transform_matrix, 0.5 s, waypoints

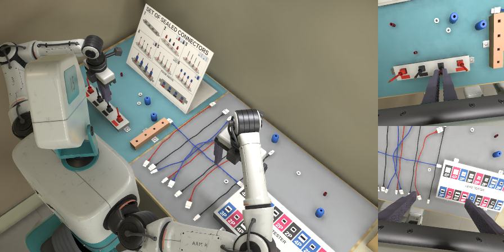R 370 -315 235, 0 0 -100, 0 -100 0, 128. L 364 298 101, 1 0 -100, -10 -100 0, 9. Base. Camera -153 -602 1278, 43 39 -81, 67 -74 0
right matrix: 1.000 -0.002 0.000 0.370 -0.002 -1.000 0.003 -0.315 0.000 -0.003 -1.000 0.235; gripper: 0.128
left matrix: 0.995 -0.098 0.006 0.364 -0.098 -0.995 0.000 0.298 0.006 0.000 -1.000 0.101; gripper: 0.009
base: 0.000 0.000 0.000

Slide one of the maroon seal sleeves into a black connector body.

right matrix: 1.000 -0.002 0.000 0.370 -0.002 -1.000 0.002 -0.315 0.000 -0.002 -1.000 0.235
left matrix: 0.995 -0.097 0.005 0.364 -0.097 -0.995 -0.001 0.299 0.005 0.000 -1.000 0.056; gripper: 0.000
